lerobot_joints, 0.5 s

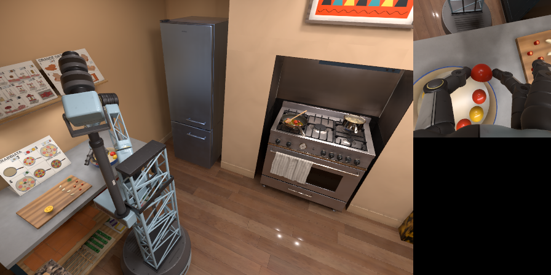R joints 34 40 24 104 -5 67 -84, 582 -106 107, -41 27 -87, 28 95 16, 45, tips 0 -36 176, 30 110 168, 0 32 178, -30 111 168. Torso joints 490. Base. Camera -881 619 1288, 41 -71 -57, -87 -50 0
{"j1.pos": 33.9, "j2.pos": 39.8, "j3.pos": 24.1, "j4.pos": 103.7, "j5.pos": -4.9, "j6.pos": 67.0, "j7.pos": -84.0, "grip.pos": 29, "thumb_x.pos": 0.0, "thumb_y.pos": -36.1, "thumb_z.pos": 176.1, "index_x.pos": 30.3, "index_y.pos": 110.1, "index_z.pos": 168.2, "middle_x.pos": 0.0, "middle_y.pos": 31.8, "middle_z.pos": 178.2, "ring_x.pos": -30.3, "ring_y.pos": 110.6, "ring_z.pos": 168.1, "t1.pos": 490.1, "forward.pos": 0.0, "left.pos": 0.0, "turn_left.pos": 0.0}

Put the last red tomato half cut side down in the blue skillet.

{"j1.pos": 38.6, "j2.pos": 43.4, "j3.pos": 22.0, "j4.pos": 97.6, "j5.pos": -10.1, "j6.pos": 71.3, "j7.pos": -93.7, "grip.pos": 19, "thumb_x.pos": 0.0, "thumb_y.pos": -33.9, "thumb_z.pos": 175.1, "index_x.pos": 30.3, "index_y.pos": 110.0, "index_z.pos": 168.2, "middle_x.pos": 0.0, "middle_y.pos": 27.1, "middle_z.pos": 177.3, "ring_x.pos": -30.3, "ring_y.pos": 110.5, "ring_z.pos": 168.1, "t1.pos": 490.1, "forward.pos": 0.0, "left.pos": 0.0, "turn_left.pos": 0.0}
